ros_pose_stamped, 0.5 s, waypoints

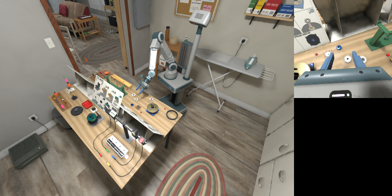R 586 97 953, 74 -1 -67, -2 -100 -1, 56. Base. Camera 1014 924 1811, -38 -58 -72, -84 55 -1
pose: {position: {x: 0.5861, y: 0.0972, z: 0.9528}, orientation: {x: 0.913, y: -0.010, z: 0.407, w: 0.001}}
gripper: {position: 0.0558}
base: {forward: 0.0000, left: 0.0000, turn_left: 0.000}

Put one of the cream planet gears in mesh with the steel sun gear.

pose: {position: {x: 0.5958, y: 0.0787, z: 0.8704}, orientation: {x: 0.912, y: -0.015, z: 0.411, w: 0.002}}
